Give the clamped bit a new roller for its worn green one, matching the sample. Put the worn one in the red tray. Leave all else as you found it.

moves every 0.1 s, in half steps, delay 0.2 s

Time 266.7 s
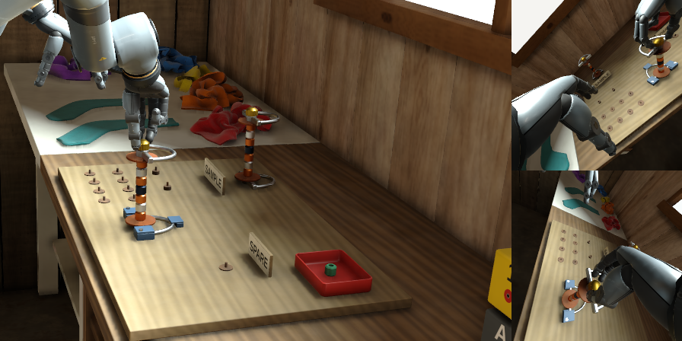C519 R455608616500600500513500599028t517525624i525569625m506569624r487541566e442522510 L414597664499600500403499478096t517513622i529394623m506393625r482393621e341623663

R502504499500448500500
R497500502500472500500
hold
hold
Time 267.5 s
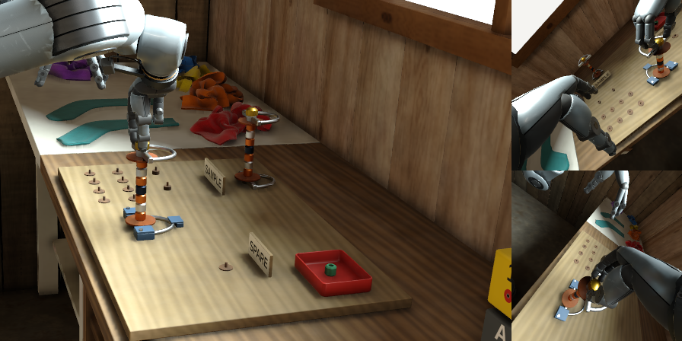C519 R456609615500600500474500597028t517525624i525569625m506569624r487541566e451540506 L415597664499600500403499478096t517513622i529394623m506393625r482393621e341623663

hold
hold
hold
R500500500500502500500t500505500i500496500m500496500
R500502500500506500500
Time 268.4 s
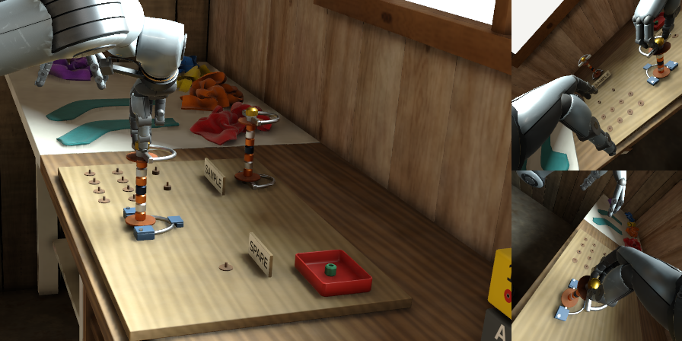C519 R456609615500600500480500598021t517528624i525566625m506566624r487541566e451540506 L415597664499600500403499478096t517513622i529394623m506393625r482393621e341623663

R497500499500556500500t502520494i499490497m500492497r500500497
R496498500500560500500i499490497
R497498502500562500500t503519494i499489497m500493497r500500497
R498498501500562500500t504521493i499488496m500491496r500500497
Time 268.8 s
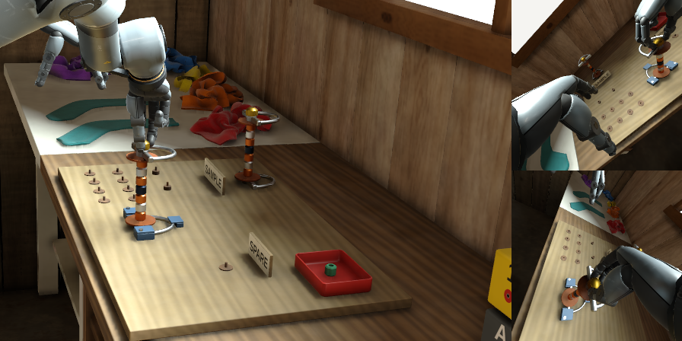C519 R457609615500600500515500599018t516531623i525565625m506564624r487541564e446528508 L415597664499600500403499478096t517513622i529394623m506393625r482393621e341623663

R498498501500562500500t504524492i499487496m500490496
R499498503500562500500t505526490i499486495m500489495r500500497e497494525
R499496503500562500500
R499496503500562500500r500501497
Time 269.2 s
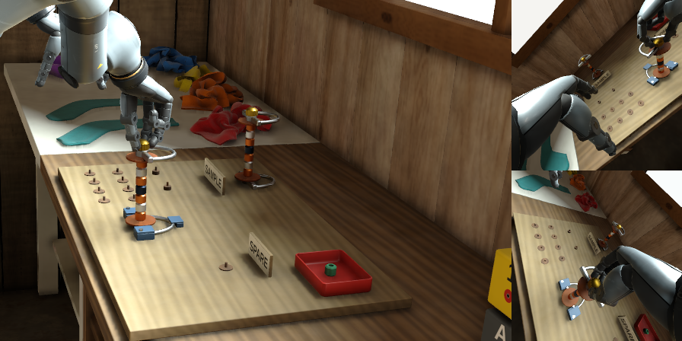C519 R456609615500600500553501585017t516531623i525565625m506564624r487541561e443524511 L415597664499600500403499478096t517513622i529394623m506393625r482393621e341623663

R499496503500562500500e485486547
R499496503499562498500
R498496501499564498500t507526490r500501498
R499500498500494500500e501500494
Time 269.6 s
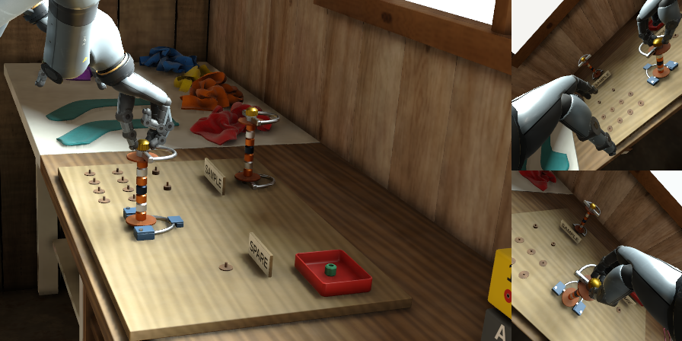C519 R456609616499600500588500547017t514531623i525564624m506564624r487541558e441522519 L415597664499600500403499478096t517513622i529394623m506393625r482393621e341623663

R499500498
hold
hold
hold
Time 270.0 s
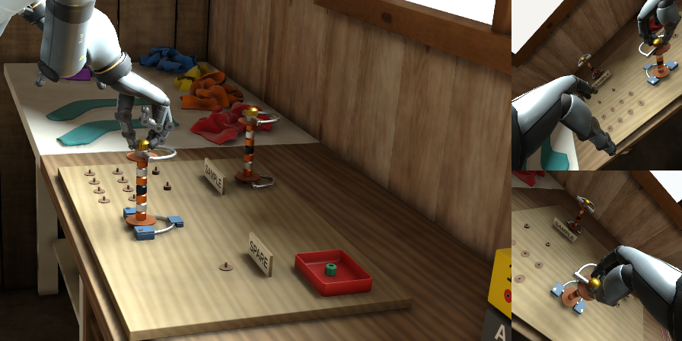C519 R456609616500600500590500545017t515531623i525565624m506564624r486542556e440521522 L415597664499600500403499478096t517513622i529394623m506393625r482393621e341623663

R499498503500510500500
R500498500500518500500
R500500500500522500500
R500498500500522500500
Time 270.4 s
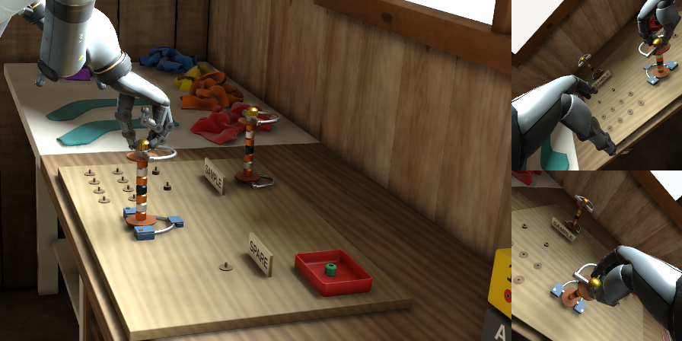C519 R456609616500600500591500541017t515531623i525565624m506564624r486542556e440521522 L415597664499600500403499478096t517513622i529394623m506393625r482393621e341623663

R500498500500522500500
R500498500500520500500t509526490
R500498500500514500500
hold
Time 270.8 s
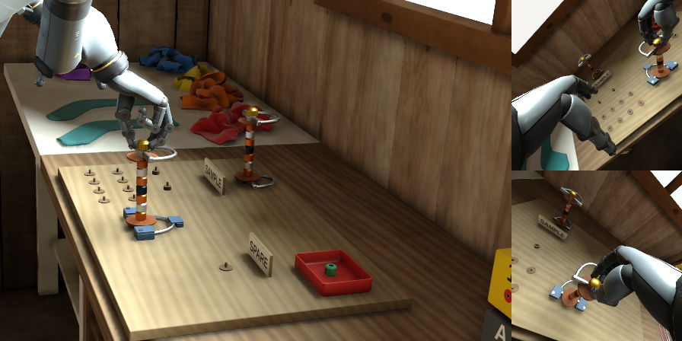C519 R456609616499600501596500528017t513532623i525564624m506565624r486542556e439521526 L415597664499600500403499478096t517513622i529394623m506393625r482393621e341623663

hold
hold
Rt511526490m500487495
R499498498
R499496498
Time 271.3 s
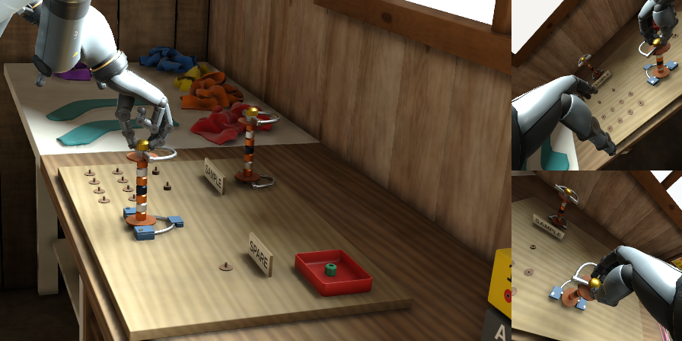C519 R456609616500600501597500523017t513532623i525564624m506565624r486542556e439521527 L415597664499600500403499478096t517513622i529394623m506393625r482393621e341623663

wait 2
Rt507520493i499489497m500490496
Rt502507498i500496499m500497499
Rt500499500i500501500m500501500
Rt500499500i500501500m500501500
Rt501499500i500502500m500501500
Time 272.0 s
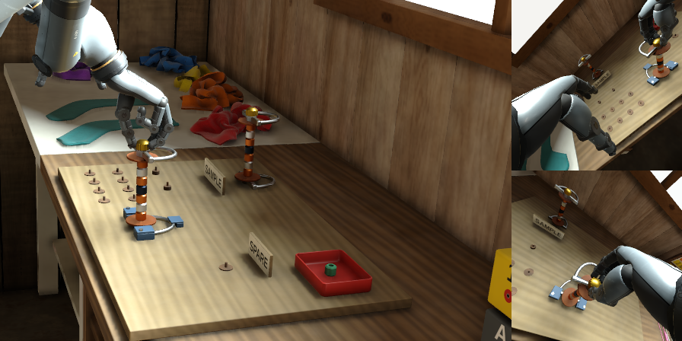C519 R456609616499600501597500523018t516531623i525565625m506565624r486542556e439521527 L415597664499600500403499478096t517513622i529394623m506393625r482393621e341623663

Rt501498500i500502500m500502500
Rt501493500i501505500m500505500r500499502
Rt501488500i501512500m500511500r500499505
Rt501484500i501516500m500515500r500500506
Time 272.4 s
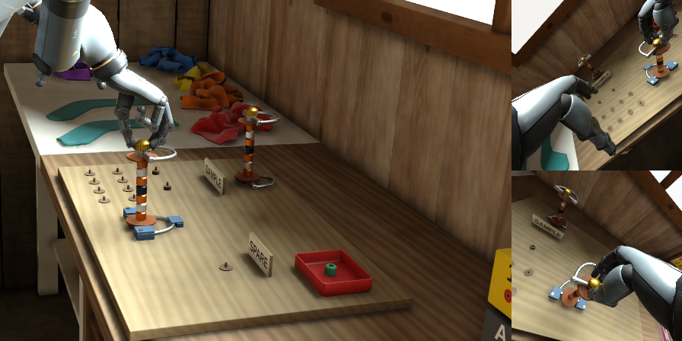C519 R456609616500600501598500522024t516528623i525568625m506568625r486542556e439521527 L415597664499600500403499478096t517513622i529394623m506393625r482393621e341623663

Rt500486500i501514500m500514500r500499506
Ri501507500m500508500r500499505
Rr500499504
hold
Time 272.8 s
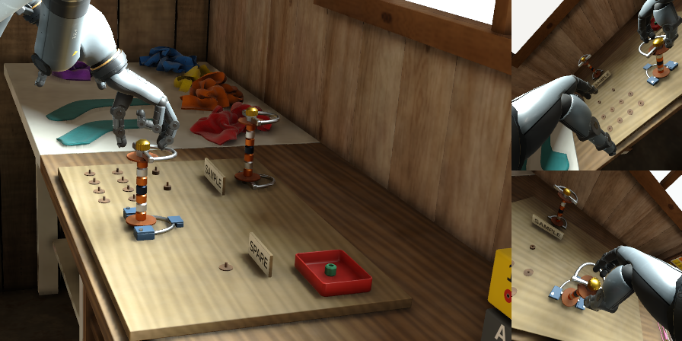C519 R456609616500600501598500522056t517511624i527584625m506584625r487541563e439521527 L415597664499600500403499478096t517513622i529394623m506393625r482393621e341623663

hold
R500500500500496500500
R500500500500484500500
R499500498500474500500t501500500e503498479
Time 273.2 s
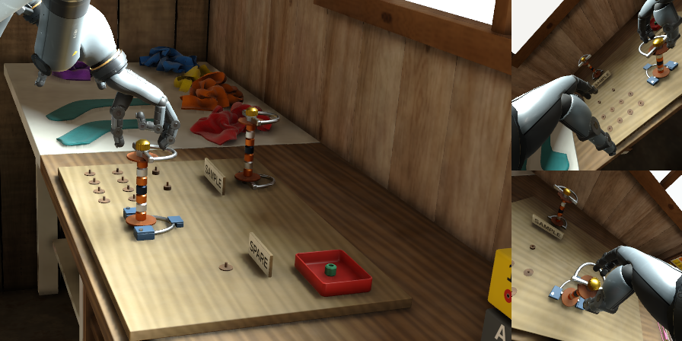C519 R456609616500600501597500522060t516509623i527585625m506585625r487540566e439521527 L415597664499600500403499478096t517513622i529394623m506393625r482393621e341623663

R499500498500480500500
R499496498
R500480500
R499462498
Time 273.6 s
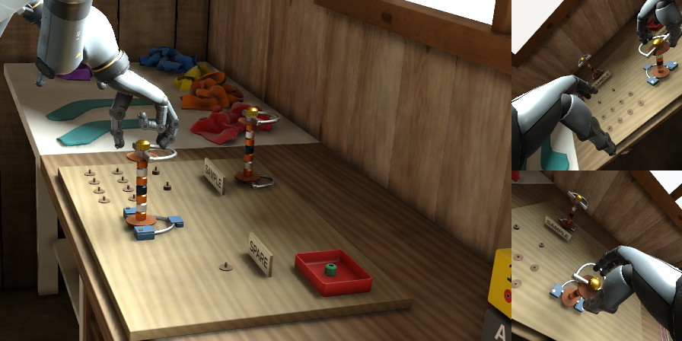C519 R456609615500600500594500535060t517509623i527585625m506585625r487540566e439520524 L415597664499600500403499478096t517513622i529394623m506393625r482393621e341623663

R497452481500502500500
R493450459500506500500
R487456435500510500500e481472439
R483462416499512498500e476474425
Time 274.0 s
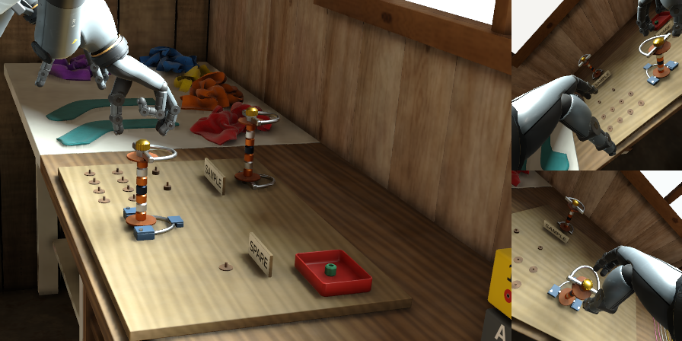C519 R456601613499600500594500534060t517509623i527585625m506585625r487540566e438518520 L415598664499600500403499478096t517513622i529394623m506393625r482393621e341623663

R480466408497512499500e476482416
R482470412498512501500e474490417
R487476430498510501500
R490486454498506501500
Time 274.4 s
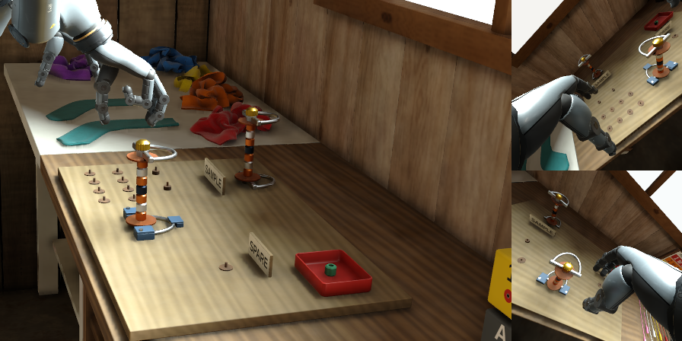C519 R453594598500600500596500527060t517509623i527585625m506585625r487540566e434513504 L415597664499600500403499478096t517513622i529394623m506393625r482393621e341623663

R496494479
hold
hold
hold
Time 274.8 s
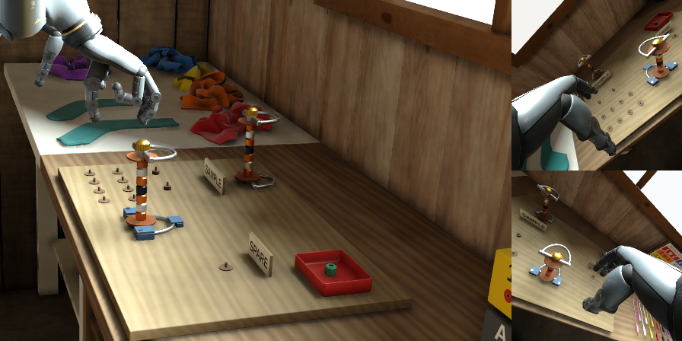C519 R450590586500600500597500523060t517509623i527585625m506585625r487540566e430513493 L415597664499600500403499478096t517513622i529394623m506393625r482393621e341623663

hold
hold
hold
hold
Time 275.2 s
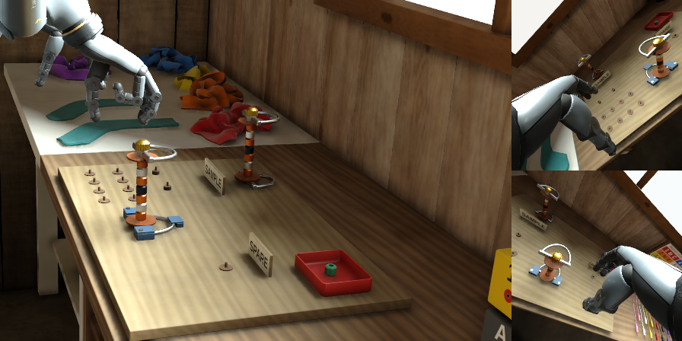C519 R450590587500600500597500523060t517509623i527585625m506585625r487540566e430513493 L415597664499600500403499478096t517513622i529394623m506393625r482393621e341623663

hold
hold
hold
hold
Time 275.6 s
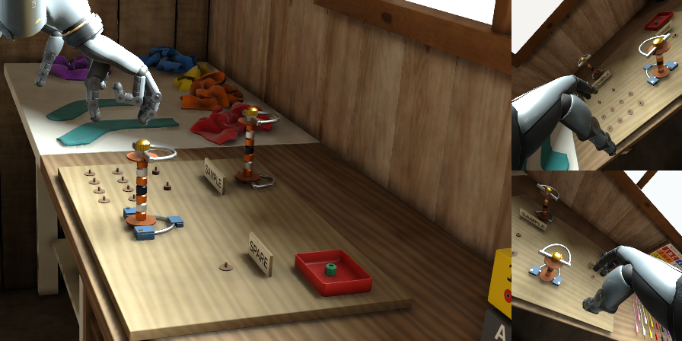C519 R451590587500600500597501523060t517509623i527585625m506585625r487540566e430513493 L415597664499600500403499478096t517513622i529394623m506393625r482393621e341623663

hold
hold
hold
hold
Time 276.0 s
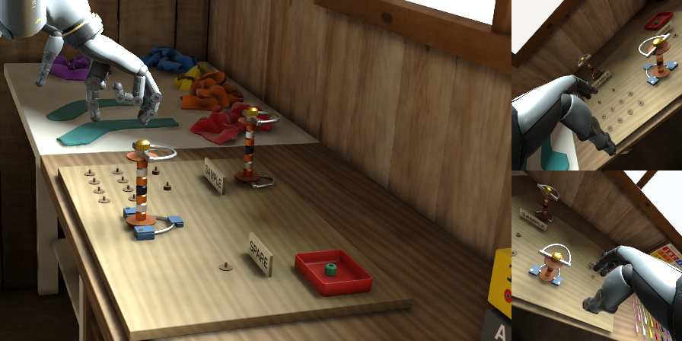C519 R451590587500600500597500523060t517509623i527585625m506585625r487540566e430513493 L415597664499600500403499478096t517513622i529394623m506393625r482393621e341623663

done
